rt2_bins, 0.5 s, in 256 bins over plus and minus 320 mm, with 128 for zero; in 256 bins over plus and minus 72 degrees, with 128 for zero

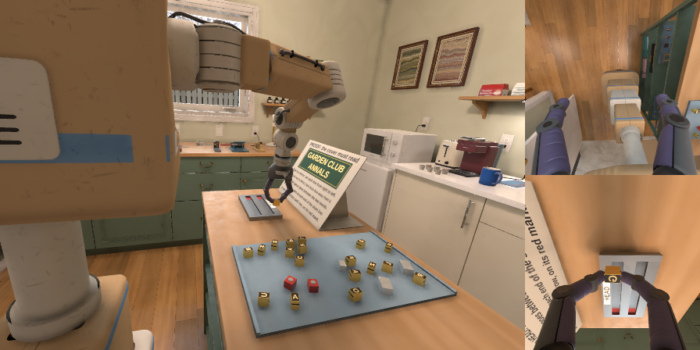R 368 -541 80, 17 0 -98, 4 100 0, 18, tips 0 -17 145, 0 17 146. L 400 89 341, 0 0 -100, 0 -100 0, 126, tips 0 75 146, 0 -74 147. Base. Camera -433 -235 416, 92 -28 -27, -28 -96 6

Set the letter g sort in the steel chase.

0 136 132 120 128 127 130 249 128 128 128 128 128 128 128 128 128 128 128 128 0 128 128 128 128 128 128 128 128 128
